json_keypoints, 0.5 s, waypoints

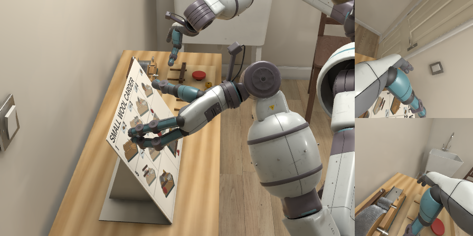R 818 -14 117, 32 17 -93, 51 -86 2, 119, tips 22 -36 139, 30 151 139, 5 152 140. L 469 671 353, 98 13 -15, 18 -92 36, 119, tips 21 13 152, 30 -130 154, 6 -130 154. Base. Camera -31 1420 923, 41 -73 -55, -87 -50 0
{"right": {"points": [779.5, -33.9, 229.2, 782.6, 45.9, 115.8, 853.3, -73.8, 118.7], "thumb": [21.5, -35.6, 139.2], "index": [30.0, 151.1, 139.2], "middle": [5.3, 151.6, 139.7]}, "left": {"points": [351.9, 654.8, 371.5, 481.9, 606.9, 378.1, 457.0, 734.3, 328.5], "thumb": [21.4, 13.5, 151.9], "index": [29.9, -129.6, 153.6], "middle": [5.8, -130.1, 154.5]}, "base": [0.0, 0.0, 0.000]}

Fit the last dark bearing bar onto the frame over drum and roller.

{"right": {"points": [746.7, -73.6, 172.3, 748.4, 5.4, 58.3, 816.9, -115.5, 60.2], "thumb": [21.5, -36.0, 138.8], "index": [29.8, 150.9, 139.5], "middle": [5.4, 152.0, 140.3]}, "left": {"points": [352.4, 654.6, 371.3, 482.5, 607.0, 377.7, 457.3, 734.4, 328.1]}, "base": [0.1, 0.0, 0.000]}
